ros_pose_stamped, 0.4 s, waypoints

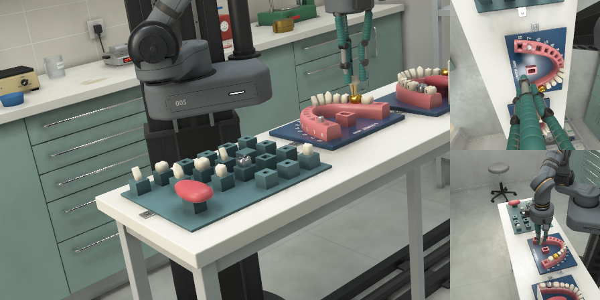R 270 347 96, 0 -2 -100, -44 -90 2, 23. Base. Camera 1458 -62 390, -94 9 -32, 14 98 -14
pose: {position: {x: 0.2696, y: 0.3466, z: 0.0960}, orientation: {x: 0.974, y: -0.225, z: 0.003, w: 0.009}}
gripper: {position: 0.0232}
base: {forward: 0.0000, left: 0.0000, turn_left: 0.000}

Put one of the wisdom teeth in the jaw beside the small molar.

pose: {position: {x: 0.2289, y: 0.4157, z: 0.0821}, orientation: {x: 0.933, y: -0.361, z: 0.003, w: 0.004}}
gripper: {position: 0.0203}
